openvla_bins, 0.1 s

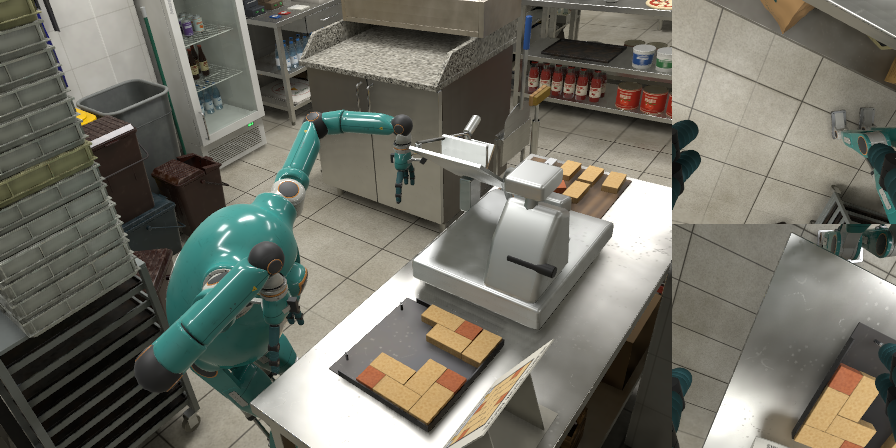R -111 263 1301, 12 82 56, 24 -57 78, 126, tips 0 -75 146, 12 74 147, -12 74 147. L 235 -118 2023, 9 86 50, -36 50 -79, 119, tips 0 69 146, 12 -67 146, -12 -68 146. Base. Camera 1190, -12 -82 -56

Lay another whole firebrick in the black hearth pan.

128 128 128 128 128 128 255 128 128 128 128 128 128 128 128 128 137 119 147 129 125 126 242 128 128 128 128 128 128 128 128 128 128 128 128
